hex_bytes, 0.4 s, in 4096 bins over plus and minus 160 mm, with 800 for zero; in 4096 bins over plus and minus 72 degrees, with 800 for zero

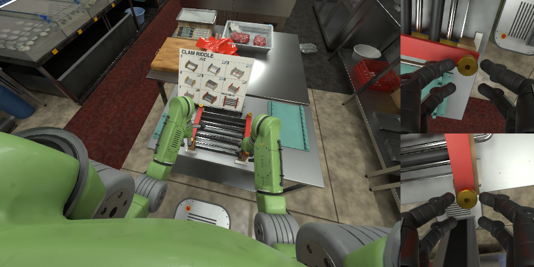R 223 668 265, 1 100 0, 94 -1 -35, 30, tips 19 -23 147, 18 23 146, -18 22 146, -18 -23 147. L -68 667 351, 0 100 0, -1 0 -100, 31, tips 18 24 147, 18 -23 147, -18 -23 147, -18 23 147. Base. Head 13 60. Camera 791, 0 87 50, 100 0 0

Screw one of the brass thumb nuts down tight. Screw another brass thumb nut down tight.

800800800800800800DAB7FF8508008007B38018007C97FF800849808800800800800800800D828007AF8008008437FE80083D7FE8007C37FE800800800800800
